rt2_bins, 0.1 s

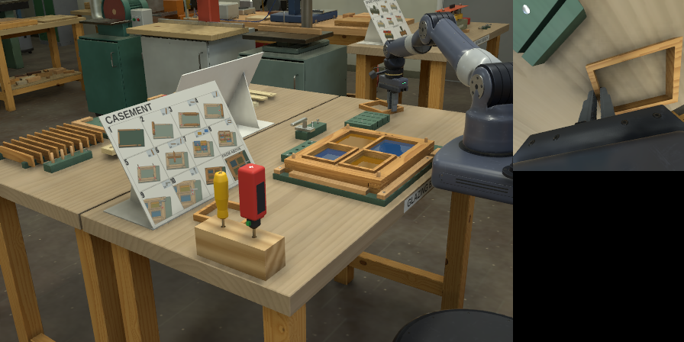R 555 -452 23, 0 0 -100, 92 -39 0, 9. Base. Camera -342 1530 642, 58 -73 -38, -79 -61 -4

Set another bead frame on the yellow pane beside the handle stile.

0 128 129 132 128 128 129 255 128 128 128
